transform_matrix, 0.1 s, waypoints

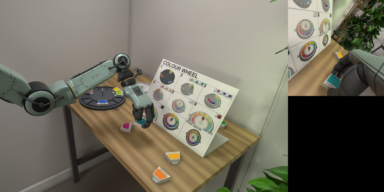R 714 -182 76, 0 -2 -100, 2 -100 2, 36, tips 19 26 149, 31 80 150, 8 84 151, -14 52 68. Base. Camera 188 -756 615, 60 65 -47, 75 -66 5
matrix: 1.000 0.024 -0.002 0.714 0.024 -0.999 -0.022 -0.182 -0.002 0.021 -1.000 0.076; gripper: 0.036; thumb: 0.019 0.026 0.149; index: 0.031 0.080 0.150; middle: 0.008 0.084 0.151; ring: -0.014 0.052 0.068
base: 0.000 0.000 0.000

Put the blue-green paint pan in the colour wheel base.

matrix: 0.954 0.300 0.002 0.717 0.300 -0.954 -0.009 -0.156 0.000 0.010 -1.000 0.077; gripper: 0.022; thumb: 0.020 0.043 0.146; index: 0.030 0.073 0.149; middle: 0.008 0.073 0.147
base: 0.000 0.000 -0.001
